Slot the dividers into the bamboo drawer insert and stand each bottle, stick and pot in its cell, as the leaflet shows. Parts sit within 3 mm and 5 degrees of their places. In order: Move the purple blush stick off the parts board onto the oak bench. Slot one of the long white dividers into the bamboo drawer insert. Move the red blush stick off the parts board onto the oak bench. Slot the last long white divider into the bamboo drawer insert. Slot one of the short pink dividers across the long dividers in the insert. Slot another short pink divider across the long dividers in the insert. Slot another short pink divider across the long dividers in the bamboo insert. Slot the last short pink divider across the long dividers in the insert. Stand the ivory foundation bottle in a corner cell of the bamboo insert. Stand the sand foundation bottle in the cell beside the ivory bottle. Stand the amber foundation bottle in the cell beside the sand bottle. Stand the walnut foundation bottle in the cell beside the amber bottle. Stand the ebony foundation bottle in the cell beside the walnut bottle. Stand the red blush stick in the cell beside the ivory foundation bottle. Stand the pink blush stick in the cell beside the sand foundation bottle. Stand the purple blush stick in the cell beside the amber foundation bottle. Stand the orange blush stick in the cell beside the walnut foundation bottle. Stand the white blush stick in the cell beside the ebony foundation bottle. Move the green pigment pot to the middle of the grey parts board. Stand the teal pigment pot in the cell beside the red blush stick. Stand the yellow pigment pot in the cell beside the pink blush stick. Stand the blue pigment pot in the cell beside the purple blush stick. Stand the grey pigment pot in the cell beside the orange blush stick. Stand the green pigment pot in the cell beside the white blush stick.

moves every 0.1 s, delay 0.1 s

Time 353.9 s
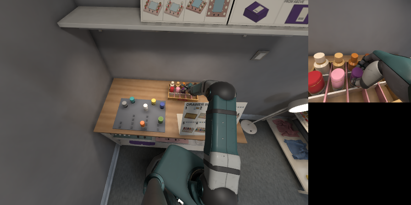C558 R569693408465589530564499577030t515523624i524568626m506569626e562581311 E535558

Rt500496500i500505500m500504500
Rt500493500i500510500m500509500
Rt500495500i500508500
Rt500498500i500504500m500504500
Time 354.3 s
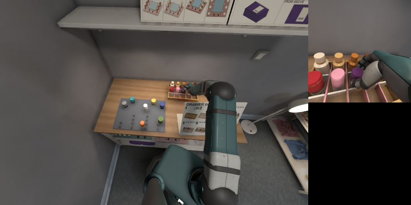C558 R568693408465589530564499577040t515518625i524574626m506574626e562581311 E535558

Rm500501499
hold
hold
R500493500
R500482500
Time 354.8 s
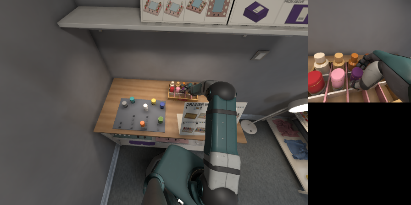C558 R568693408465589530564499577046t515516625i524578626m506578625e562581311 E535558

R498469498
R494458494499499500500
R486456487499498500500m501499500
R475466477499496500500
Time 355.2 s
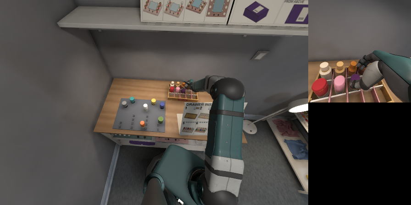C558 R567678406465589530563499577046t515516625i524578626m506578625e561572306 E535558

R466480470499494499500
R461492467499493499500
R459498465499492499500
R458500464499492499500
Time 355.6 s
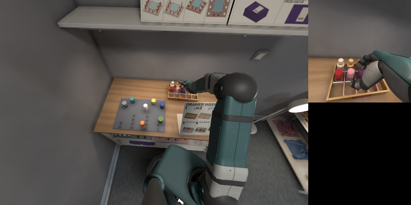C558 R553670393464589526556499583046t515516625i524578626m507577625e555559297 E535558

R458500464499492500500
R458501464499491500500
R458501465499491499500
R458500465499490499500
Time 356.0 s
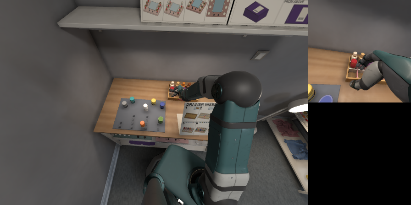C558 R535670376462590521545499589046t515516625i524578626m507577625e548552291 E535558

R457499464499490499500
R457500464499490500500
R457500464499489500500
R457500464499488499500
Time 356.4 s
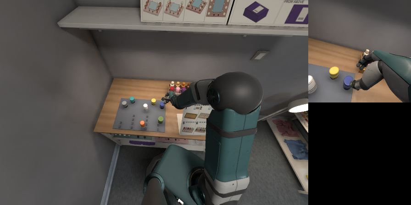C558 R518670361460591514531499595046t515516625i524578626m507577625e541547285 E535558

R458500464499488499500
R457500464499488500500
R457500464499488500500
R457500464499487499500
